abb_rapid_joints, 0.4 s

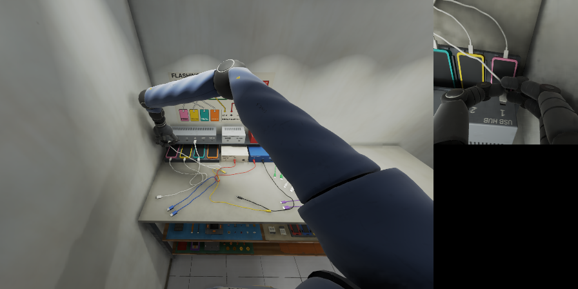R joints 100 -6 -118 63 -65 12 77, 922 194 133, 17 -1 -99, 9 100 1, 0, tips 0 -13 159, 15 1 159, -15 12 161. Torso joints 755. Base. Camera 143 -14 760, 75 -12 -65, -15 -99 0
MoveAbsJ [99.7,-6.4,-117.6,62.6,-65.4,11.8,76.6], vmax, fine, tool0;
g_MoveTo 0.0;
Set_thumb [0.0,-13.2,159.1];
Set_index [15.2,0.7,159.1];
Set_middle [-15.2,12.3,161.1];
Set_torso [755.1];
Set_base [0.0,0.0,0.0];

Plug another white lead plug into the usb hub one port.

MoveAbsJ [99.6,-6.5,-117.7,62.1,-65.3,11.9,76.4], vmax, fine, tool0;
Set_thumb [0.0,-3.8,153.3];
Set_index [15.2,-4.6,155.6];
Set_middle [-15.2,2.7,156.2];
